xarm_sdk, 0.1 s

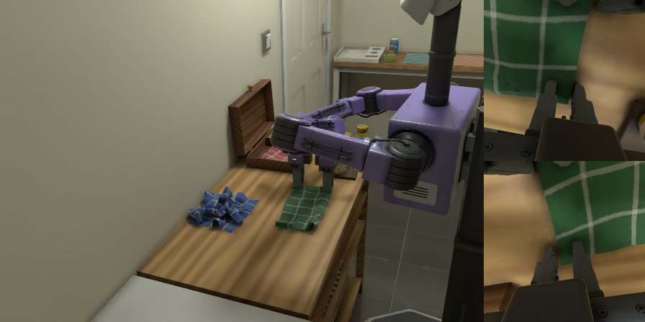R 476 -33 819, -1 3 -100, -17 99 4, 22. L 372 -50 819, 1 5 -100, 17 -99 -5, 22. Base. Camera -166 1277 1642, 50 -74 -45, -85 -53 -7
right.set_servo_cartesian([476.3, -33.1, 819.5, 177.9, -0.4, -170.4])
right.set_gripper_position(197)
left.set_servo_cartesian([372.3, -49.8, 819.5, -177.1, -0.8, 9.5])
left.set_gripper_position(196)
base.move(0.0, 0.0, 0.0)

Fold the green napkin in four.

right.set_servo_cartesian([476.4, -33.2, 817.8, 177.9, -0.4, -170.4])
left.set_servo_cartesian([372.4, -49.9, 817.8, -177.1, -0.8, 9.5])
